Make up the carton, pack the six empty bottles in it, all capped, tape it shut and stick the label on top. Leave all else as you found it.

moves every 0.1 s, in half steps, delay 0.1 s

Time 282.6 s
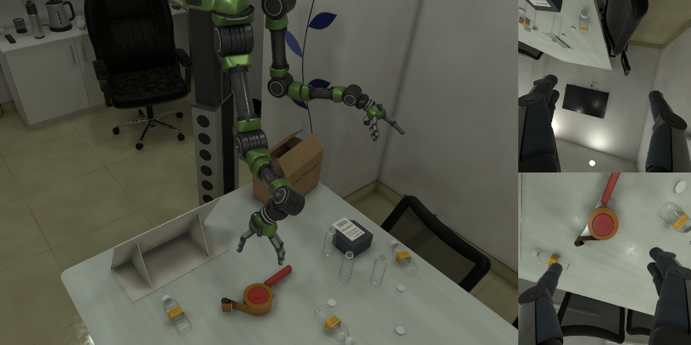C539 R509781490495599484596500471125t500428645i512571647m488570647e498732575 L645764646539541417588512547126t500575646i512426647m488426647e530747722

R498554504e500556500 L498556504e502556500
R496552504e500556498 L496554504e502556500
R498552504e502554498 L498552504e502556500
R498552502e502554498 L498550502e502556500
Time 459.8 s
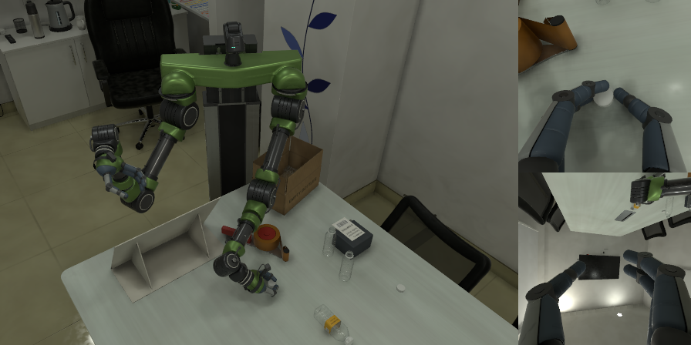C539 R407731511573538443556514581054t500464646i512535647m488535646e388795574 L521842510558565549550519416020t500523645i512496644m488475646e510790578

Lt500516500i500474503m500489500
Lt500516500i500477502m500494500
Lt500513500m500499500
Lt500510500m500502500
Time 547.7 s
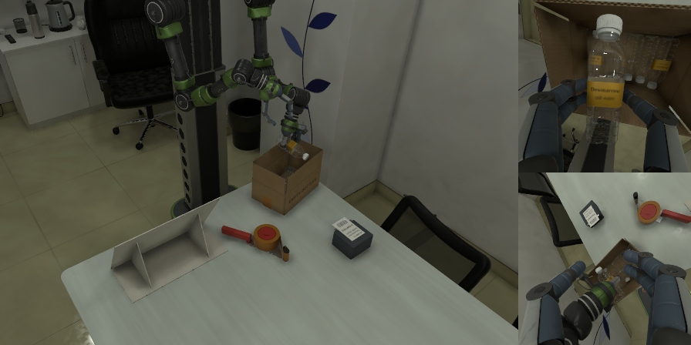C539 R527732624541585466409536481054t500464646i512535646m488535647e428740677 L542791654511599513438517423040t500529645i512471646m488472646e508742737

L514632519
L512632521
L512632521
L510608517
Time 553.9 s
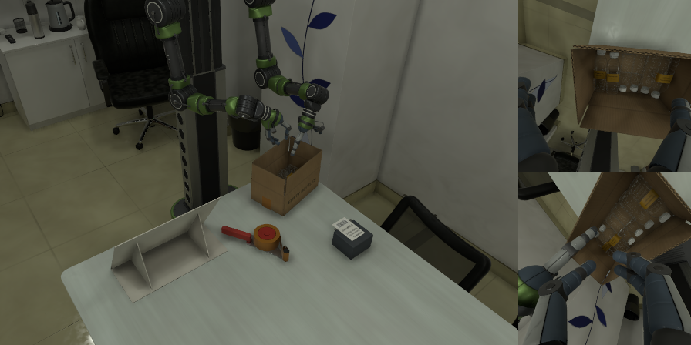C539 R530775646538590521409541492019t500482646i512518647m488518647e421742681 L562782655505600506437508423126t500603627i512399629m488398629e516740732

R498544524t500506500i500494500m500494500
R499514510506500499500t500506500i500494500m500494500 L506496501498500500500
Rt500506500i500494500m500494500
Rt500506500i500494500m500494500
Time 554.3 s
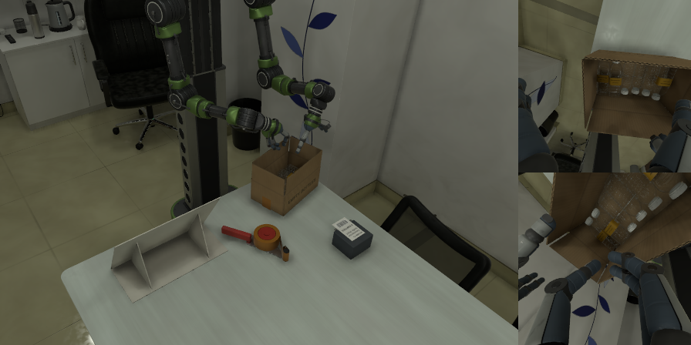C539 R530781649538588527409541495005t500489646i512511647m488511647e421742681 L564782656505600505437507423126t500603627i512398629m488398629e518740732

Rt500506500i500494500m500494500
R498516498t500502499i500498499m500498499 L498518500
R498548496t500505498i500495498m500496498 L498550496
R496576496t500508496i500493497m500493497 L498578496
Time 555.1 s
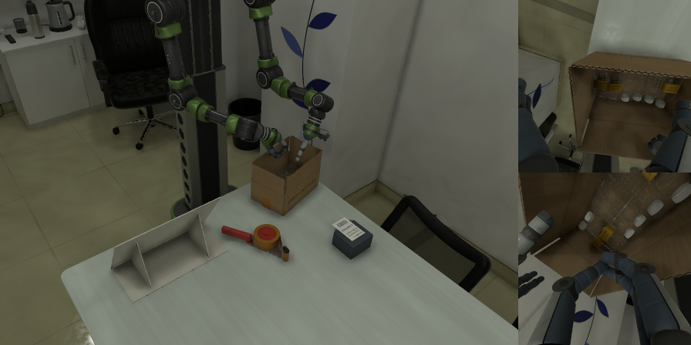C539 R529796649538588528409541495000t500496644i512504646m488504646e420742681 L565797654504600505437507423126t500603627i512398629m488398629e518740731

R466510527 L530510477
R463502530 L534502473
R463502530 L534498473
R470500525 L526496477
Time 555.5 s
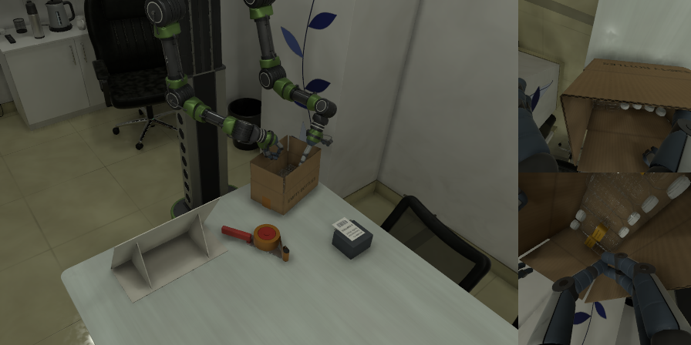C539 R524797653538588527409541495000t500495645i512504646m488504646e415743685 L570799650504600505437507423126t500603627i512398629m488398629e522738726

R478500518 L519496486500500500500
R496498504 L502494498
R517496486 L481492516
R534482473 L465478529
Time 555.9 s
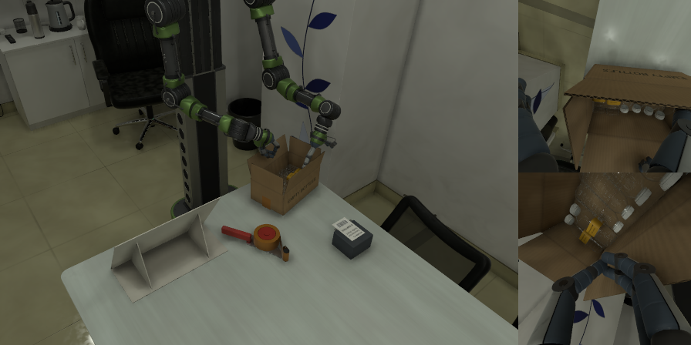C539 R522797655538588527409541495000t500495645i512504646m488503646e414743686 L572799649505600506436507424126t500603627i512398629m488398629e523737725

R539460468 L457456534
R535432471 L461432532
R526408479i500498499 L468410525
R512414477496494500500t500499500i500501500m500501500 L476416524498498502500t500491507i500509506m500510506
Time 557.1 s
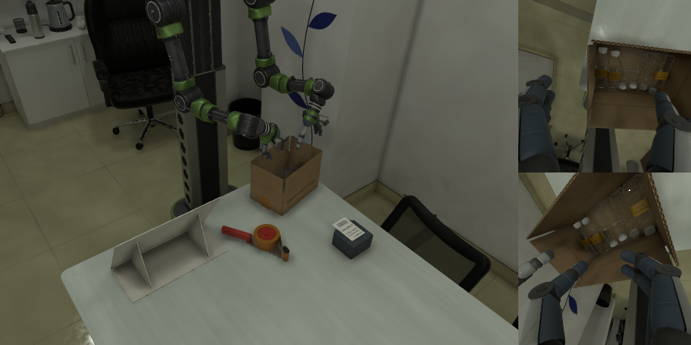C539 R523781635524594524416533457047t500467645i512531647m488531646e430739670 L561782663497600496437495423126t500578644i512424645m488424646e512742740

R471496444479454508500 L485496538489500509500i500512501m500512501
R473496444480456506500 L485498538489500509500t500488500i500512500m500512500
R473496444480456506500 L487496537489500509500t500488500i500511500m500511500
R476498454484462505500 L487498531491500509500t500488500i500511500m500511500
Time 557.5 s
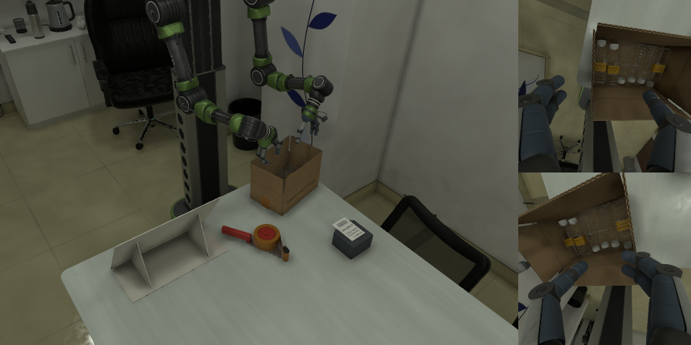C539 R518781625515597518428523434048t500467646i512532647m488532646e436736663 L559781669492599489437487423104t500562645i512440647m488441647e509742744

R483498471 Lt500488500i500511500m500511500
R491498487494488503500 L495498511t500488500i500511500m500511500
Lt500488500i500511500m500511500
Lt500488500i500511500m500511500
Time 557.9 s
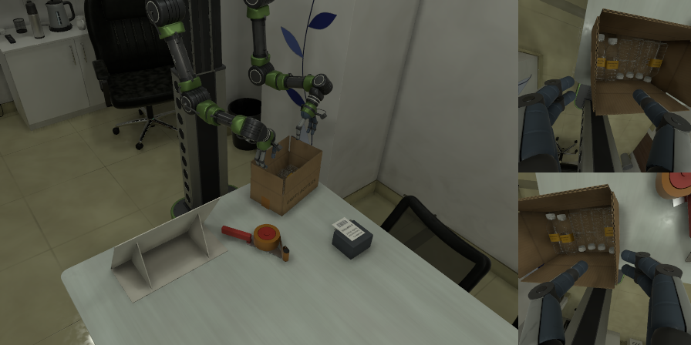C539 R516781620511598514438518424048t500467646i512532647m488532646e438734661 L558781672489598486438482424076t500547645i512453647m488454647e507743746

Lt500488500i500512500m500512500
Lt500495500i500511500m500510500
R498500502 L498500500t500495500i500505500m500505500
R494522503500502500500 L500522500500502500500t500499500i500501500m500501500
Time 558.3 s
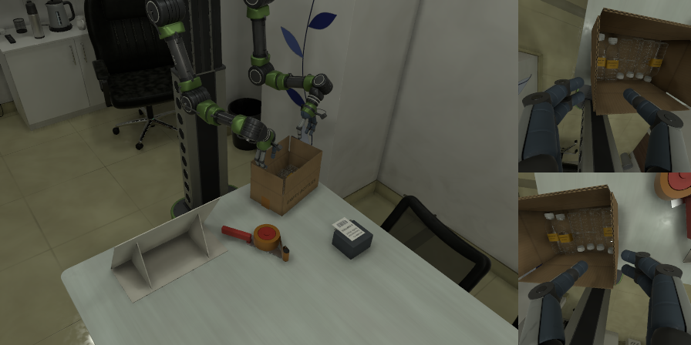C539 R516781620511599513438517423048t500467646i512532647m488532646e438734661 L558781672489598486438482424052t500535646i512466647m488467647e507743746

R490548503500504500500 L500550500500504500500t500494499i500502499m500503499
R490570503500506500500 L500572500t500498500m500502500
R492578505 L498578500t500495499i500505499m500505499
R499562508 L493562495t500501500i500501500m500500501
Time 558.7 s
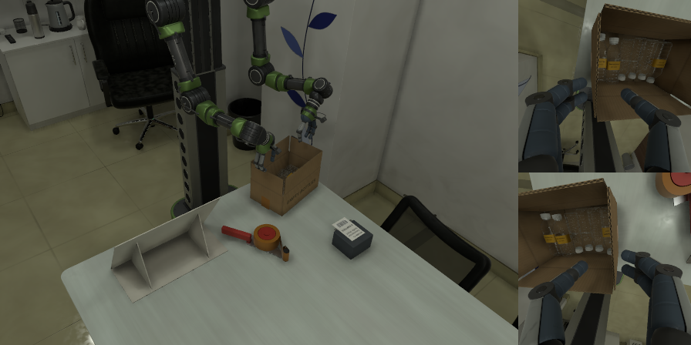C539 R515790621511598513436517425048t500467646i512532647m488532646e437735662 L558791672488598487437482425045t500531645i512468646m488469646e507743745

R505542514 L487540489m500499500
R518520524500500498500 L478520476
R527510536 L467510465498500500500
R534510545506500495500 L460508458494500503500
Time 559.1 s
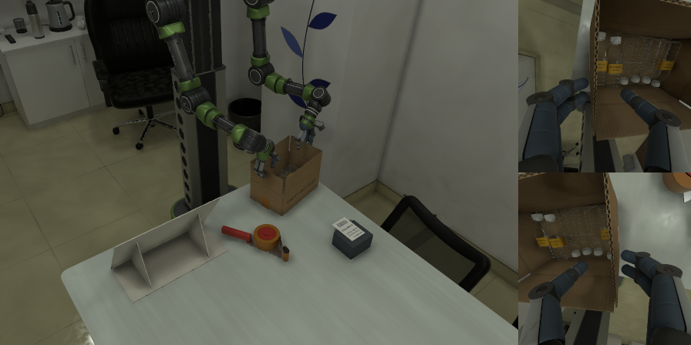C539 R517796624511598513436518425048t500467646i512532647m488532646e437735662 L556796669489598487437482425047t500532645i512468646m488468647e507743745

R539514551509500491500 L457512452491500507500
R539524549513500489500 L458524454487500511500m500501500
R536536545515500487500 L462538457485500513500
R529548535517500486500i500498500m500498500 L469550465483500514500m500503500
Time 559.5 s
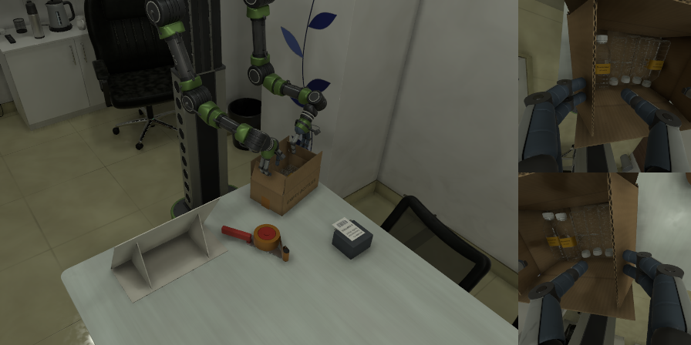C539 R523798630515597518437523426049t500467646i512533647m488533646e439735663 L550798662485597482437477426049t500532645i512466646m488466647e507742745

R521558528517500486500m500497501 L476558474483500514500i500503501m500503500
R514560519515500487500i500498500 L482560484485500513500i500503501m500503500
R507558511513500489500 L489556491487500511500
R503544508 L494544497m500501500
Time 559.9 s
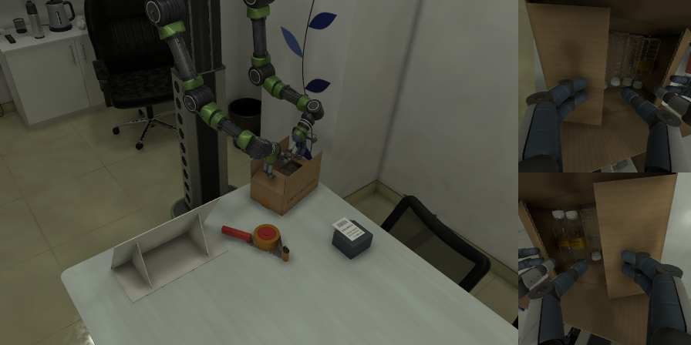C539 R527808635522594527439535429047t500467646i512531646m488531647e442733661 L546808657478594474439466428046t500532645i512468647m488469646e509742743

R500526504i500501500m500499500 L496526500494500505500m500499500
R489480495502500496500 L502480500
R479432486t500503500i500498500m500496500 L508432499498500500500t500503500i500498500m500497500
R472398482502512496500t500505500i500496500m500495500 L510418483501498488500t500511500i500487500m500487500
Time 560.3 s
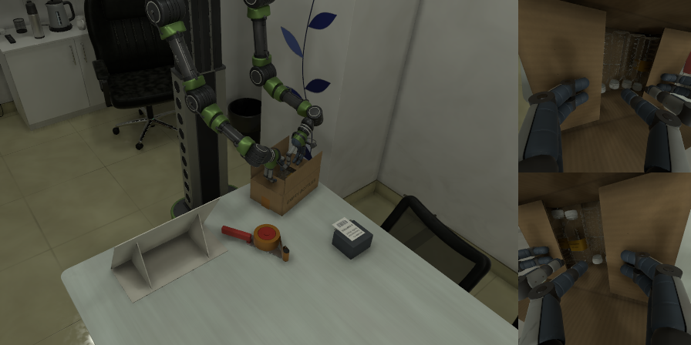C539 R527809635524593528440537429046t500467646i512530646m488529647e441733661 L546809657476593472440463429045t500532645i512470647m488469646e509742743

R471390489502524496500t500505500m500495500 L505432463504498474500t500519501i500475500m500477500
R470394497504536496500t500505500i500496500m500495500 L499456446506496461500t500524500i500465498m500474500
R470398501505542493500t500505500i500496500m500495500 L496470436508496455500t500525500i500463496m500478500
R468414503505542493500t500505500i500496500m500495500 L498474434508494453500t500527499i500473497m500470497
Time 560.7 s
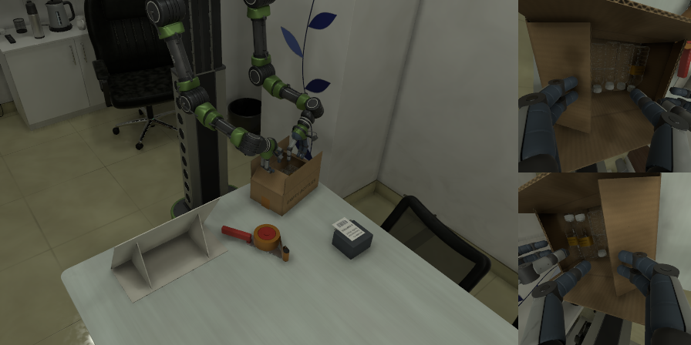C539 R522790633530592525430539440033t500474646i512526646m488523647e431738668 L547798650493596475436476427102t500558646i512436646m488442647e507742743

R467434509505540493500t500505500i500496500m500495500 L498474432506494453500t500527494i500479494m500470492
R465458513505536493500t500505500i500496500m500495500 L498474432506494453500t500527487i500481490m500472487
R465476515505534493500t500505500i500496500m500495500 L498476434506494453500t500528482i500477485m500475484
R463488517505532493500t500505500i500496500m500495500 L497490450505496463500t500520486
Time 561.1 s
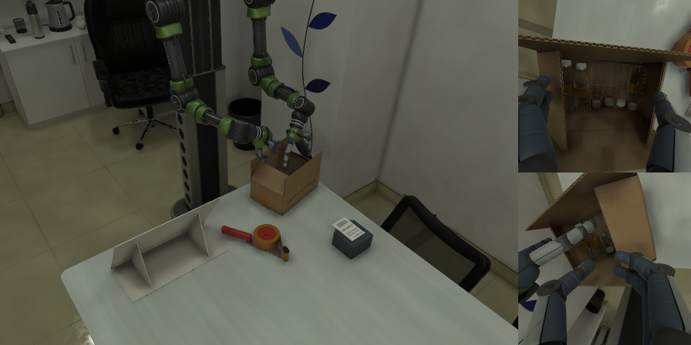C539 R517782634539590520421544457022t500480646i512521646m488517647e421741677 L548795639519596479435496424126t500592635i512409636m488408636e507742740

R462496520506530495500t500505500i500496500m500495500 L497510472
R462498520506530495500t500505500i500496500m500495500 L497534490
R462500522505530493500t500505500i500496500m500495500 L498554500
R462500522505530493500t500505500i500496500m500495500 L500566502
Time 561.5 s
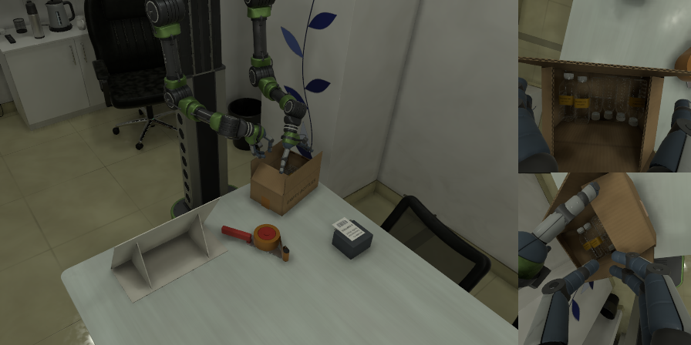C539 R512781636543589517416546471013t500485646i512517646m488512647e413743686 L548797635528594481435504424126t500603627i512398629m488398629e507742738

R462500522505530493500t500505500i500496501m500495500 L500572502
R462500520506530495500t500505500i500496501m500495500 L500570502
R462500520506530495500t500505500i500495500m500495500 L498566502
R471500515504524496500t500505500i500494500 L498558502
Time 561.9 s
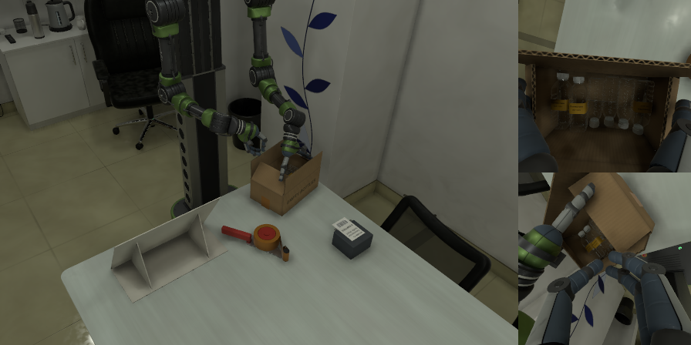C539 R506781640549587512414550487002t500491646i512513647m488507647e404742695 L548808635528594480435503424126t500603626i512398629m488396628e508742737

R483500512i500494500 L498552502m500502501
Ri500494500 L498542502m500503502
R498500502t500503499i500498499m500498499 L500532504t500498502
Rt500504498i500498498m500497498 L500522504m500502501
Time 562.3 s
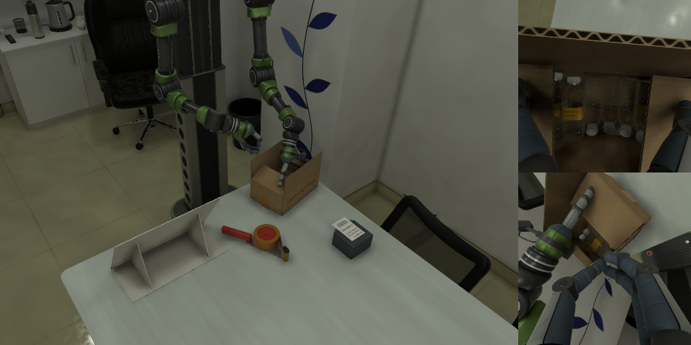C539 R503781641551586509414552494000t500494646i512506647m488505647e401742698 L548816635528594480435503424126t500604625i512398629m488398629e509741736

Rt500505497i500498498m500496498 Lt500497502
Rt500504498i500498499
Rt500502499i500499500m500497499 Lt500497502m500499499
hold
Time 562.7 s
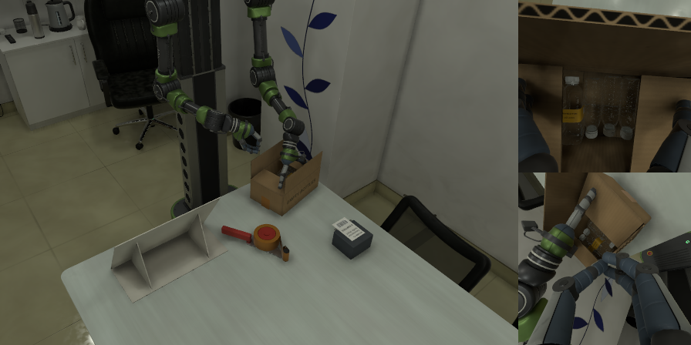C539 R503782641551586509414552494000t500496645i512506646m488504646e401742698 L548817635528594480435503424126t500602627i512398629m488399629e509742736

Rt500502499 Lm500499499
hold
Lm500499499
R502500502 L500506504t500501500
hold
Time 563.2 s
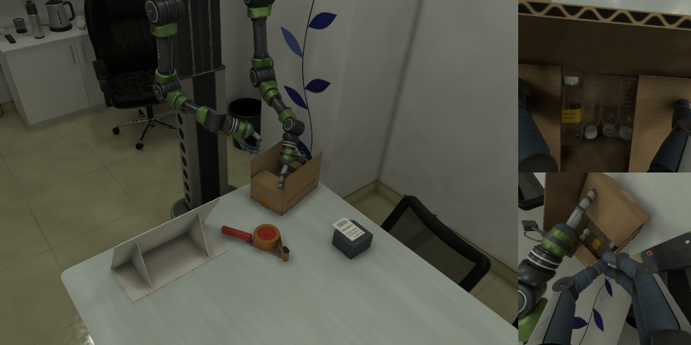C539 R503782641551586509414552494000t500496645i512506646m488504647e401742698 L548817635528594480435502424126t500603627i512398629m488398629e509742736

hold
R502500502
Lt500498501m500498499
hold
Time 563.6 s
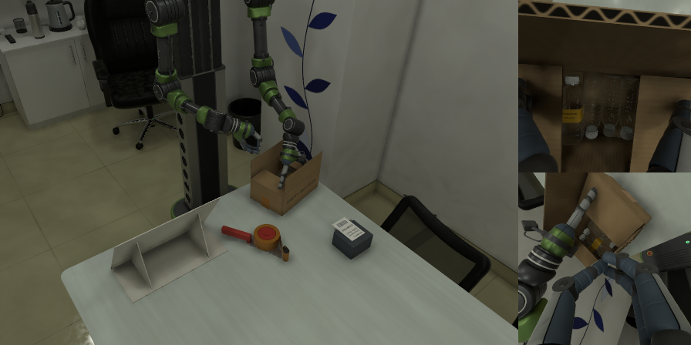C539 R504782641551586509414551494000t500496645i512506646m488504647e401742698 L548817635528594480435503424126t500604626i512398629m488398628e509742736

Lm500499499
Lt500498501
R498508502 Lm500502502
R498526504500498500500 Lt500499500m500502502
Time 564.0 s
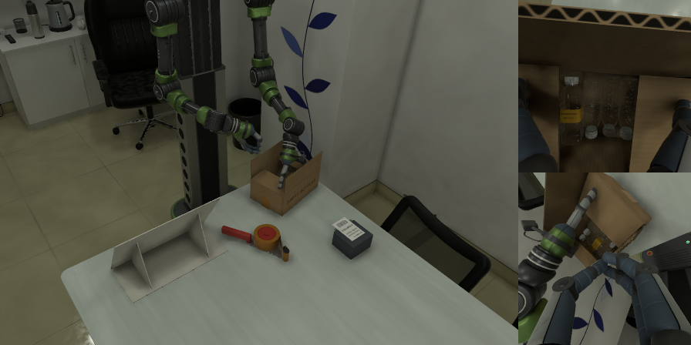C539 R504782641551586509414552494000t500496645i512506646m488504647e401742698 L548817635528594479435502424126t500602627i512398629m488395627e509742735

R498540504 Lm500503502
R500544502
R502536500 Lt500501498m500505503
R502528500 Lt500502498m500504503
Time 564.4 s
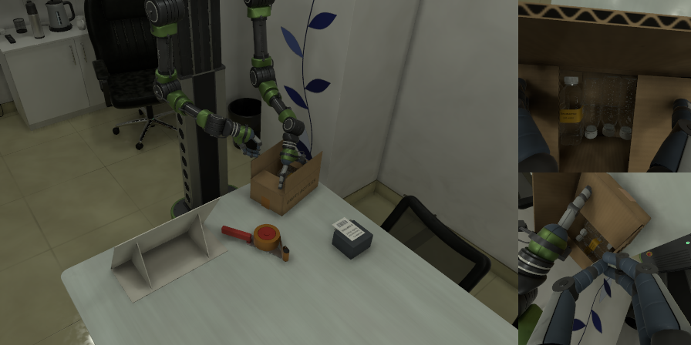C539 R504788641551586509415552494000t500496645i512506646m488504647e402742698 L548817635528594479435502424126t500600629i512398629m488397628e509742735

R504522498 Lt500503497
R506516495
R513516491 Lt500503497
R525516484 Lt500504496
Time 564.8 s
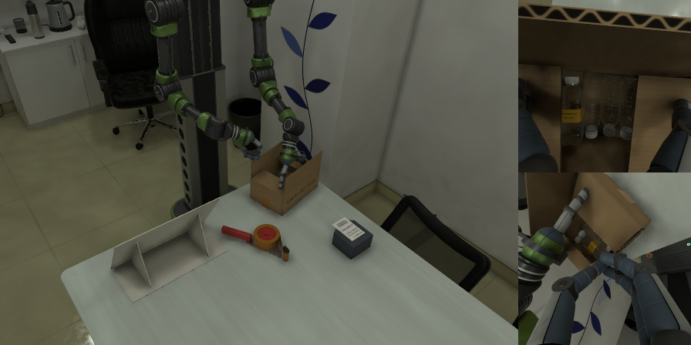C539 R505790640551585509415552494000t500495645i512502644m488504646e403742697 L548817635528594480435503424126t500601628i512398629m488398629e509741735

R534516477
R538520474 Lt500504496
R540522472 Lt500504496
R541528470
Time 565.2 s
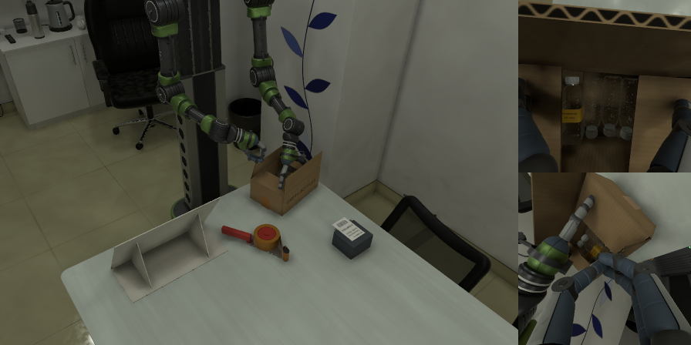C539 R510792636551586509415552493000t500494645i512501644m488504646e407743691 L548817635528594480435503424126t500602628i512398629m488398629e509741735

R543534470t500503499i500505502 L502482504t500491506i500510506m500510506
R543542470 L504438504t500487509i500513509m500514509
R540548472 L511396505t500487509i500513508
R534550475 L513366507t500489508i500511507m500512508
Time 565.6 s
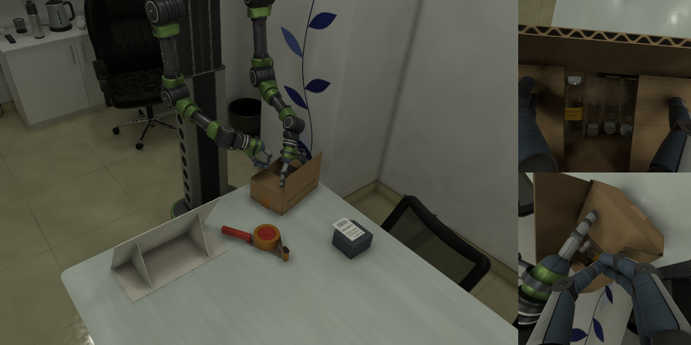C539 R517797630551586509415551494000t500494645i512502644m488504646e414743685 L549810635528594480435503424126t500591635i512409636m488409636e508742737

R528552479 L515364507500496500500t500488508i500510507m500512508
R523552484 L514380499500492502500t500488508i500512508m500512508
R517552488 L515406487499484508500t500494503i500505503m500505503
R511552493 L516434474495474514500t500495502i500505502m500504502
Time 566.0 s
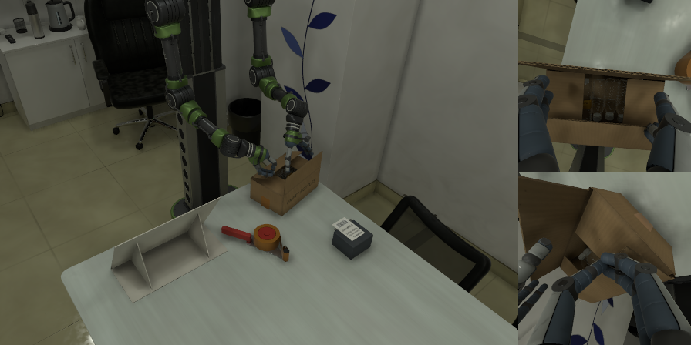C539 R521805627551586509415552494000t500495645i512504645m488503646e419742680 L551790635528594481438502422126t500579644i512421644m488421644e508742737

R508550495 L515456466494466521500t500496502i500505502m500504502
R504546498 L516470458490460523500t500498501i500503501m500503501
R500536500 L514476455490458523500t500492503i500507503m500507503
R498522502 L514478453490458523500t500498501i500498499m500499500
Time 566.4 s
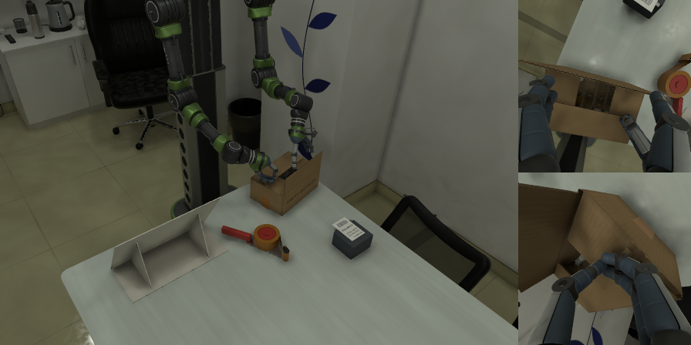C539 R522812626551586509415552494000t500495645i512504645m488502646e422741677 L554784628519596482458491409126t500573646i512426646m488426646e511741732

L514478453490460523500t500501500i500501501m500501501
Ri500502501 L516478452490460523500
L515480450490460523500
L515480450490458523500
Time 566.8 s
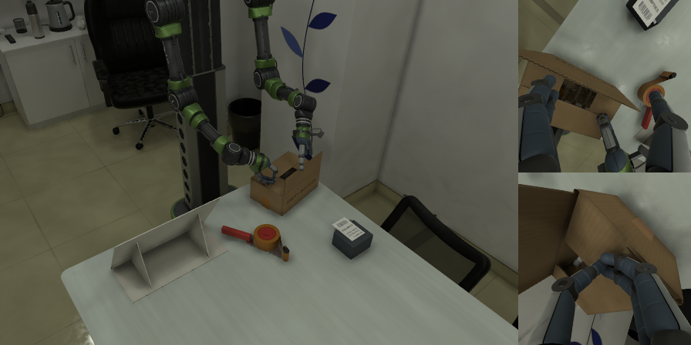C539 R522812626551586509415552494000t500494645i512503645m488501645e422741677 L556781621511597480479483404126t500575645i512426646m488426646e514739726

L515478450490458523500
Rt500502498m500501500 L516478452490458523500
L512480461492466519500
Ri500502501 L508488475
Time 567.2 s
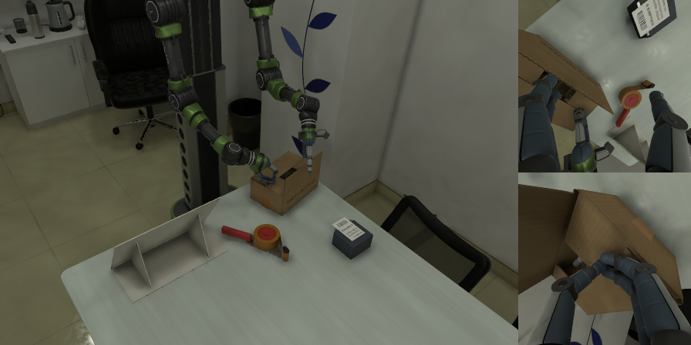C539 R522812626551586509415551494000t500494645i512503644m488501645e422741677 L558777613503597477506477403126t500575645i512426646m488426647e517737720

hold
hold
Rm500501501
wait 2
Rt500502499
L500500502
L500502502
hold
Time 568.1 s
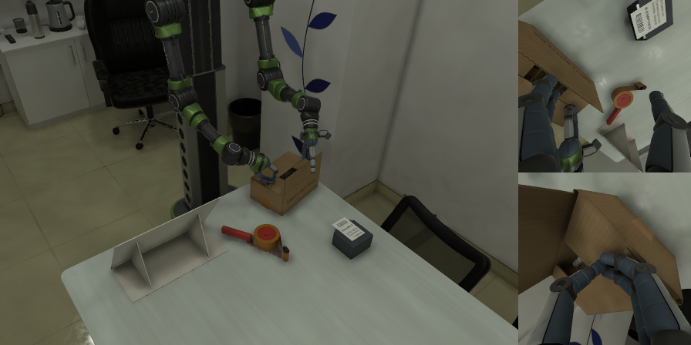C539 R522813626551586509414551494000t500493645i512502644m488501645e422741677 L558777612503597476508476403126t500575645i512426646m488426647e517737719

hold
hold
R500512504 L498518502
R500516504 L496536504
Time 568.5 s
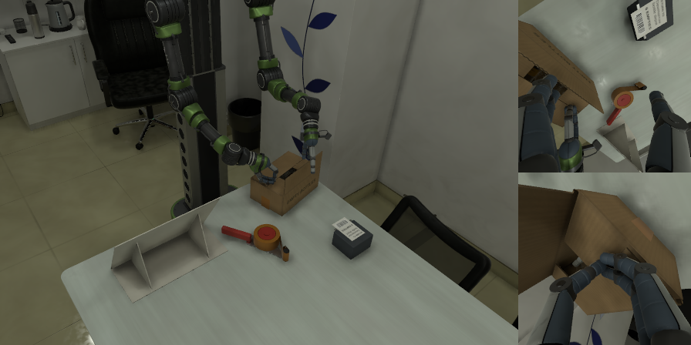C539 R522813626551586509414551494000t500493645i512502644m488501645e422741677 L558778612503597476508476403126t500575645i512426646m488426647e517737719

L496546504500498502500
Rm500502501 L498544502
Rm500503501 L500534502
L498526502
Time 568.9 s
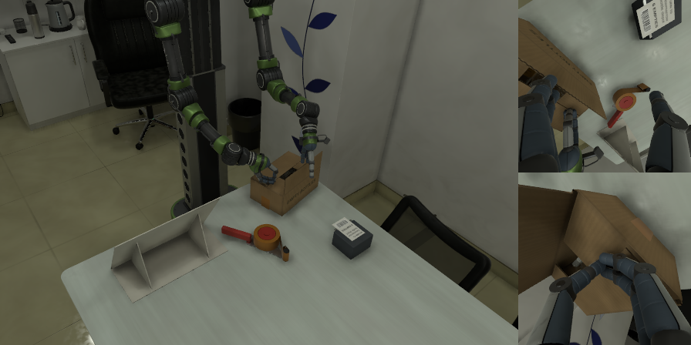C539 R521813626551586509414551494000t500493645i512501644m488500644e422741677 L558785612502597476509476403126t500575645i512426646m488426647e517737720

L496518504
Rt500502499 L491514509
L483510516
L474510523
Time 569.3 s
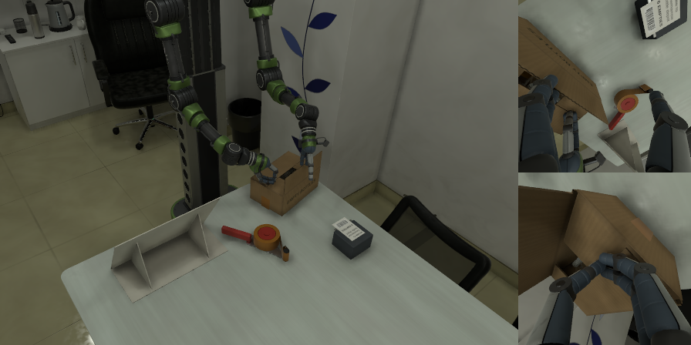C539 R521813626551586508414551494000t500493645i512501644m488500644e422741677 L557787613502597476509476403126t500575645i512428647m488425646e516737721

L466512527498500500500
L463514532i500497499
L459520534
R500510504 L457526536i500495498
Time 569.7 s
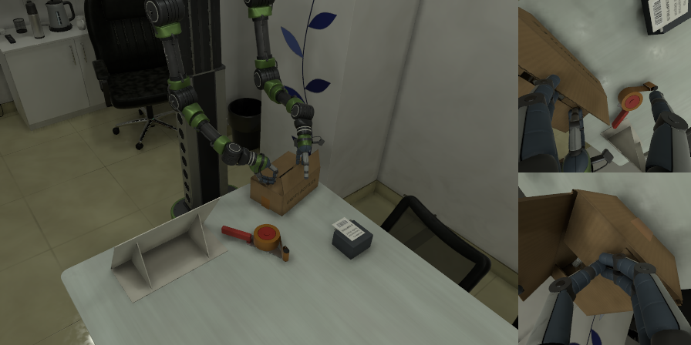C539 R521813626551586509414551494000t500493645i512501644m488500644e422741677 L551789618503597476508476403126t500575645i512430648m488425646e513739726

R500494504m500504502 L455534536i500493498m500502501
R500474504 L457544536
R492442505 L461550534i500492497
R483414508m500502501 L465554531i500491497
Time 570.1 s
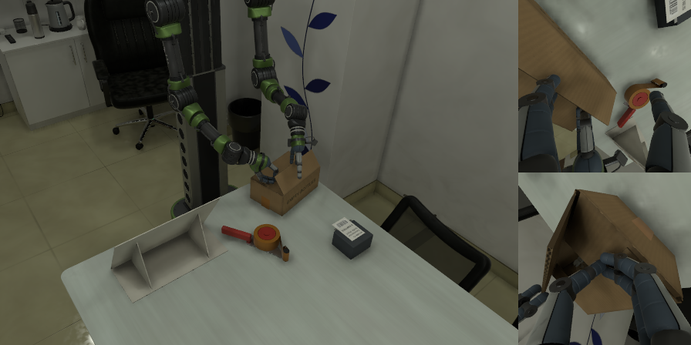C539 R522810626551586509414551494000t500493644i512503645m488503645e421742678 L545794622502597477508477403126t500575645i512429648m488423645e509741732

R467396509 L470556527i500491496m500506502
R459388510 L478554522498500500500
R455392510 L484548518i500491496m500507503
R457406508 L489540511i500490496m500507503
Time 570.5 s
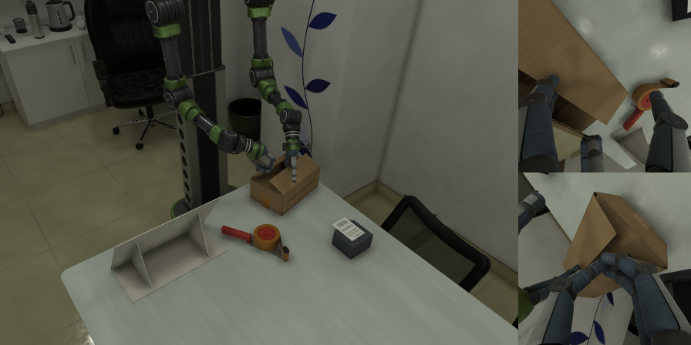C539 R516793627551586509415552494000t500494644i512504645m488504646e414743684 L542801626502597477508477403126t500575645i512427647m488424646e508742736

R469436507t500502500m500499500 L495528507i500491496
R482466504 L496516504m500506502
hold
Li500498499
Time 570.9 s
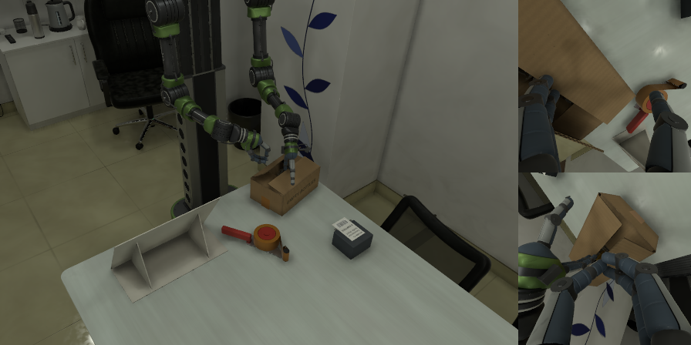C539 R512785628551586509414551494000t500495645i512505645m488504646e412743687 L541805627502597477508477403126t500575645i512421644m488427647e507742736

Li500500499m500504501
Li500501500
Rt500502499 Li500502501
Rm500498499 Lm500503501
R498498500 Li500503502
Li500504502
Li500505502
Li500506502m500502501
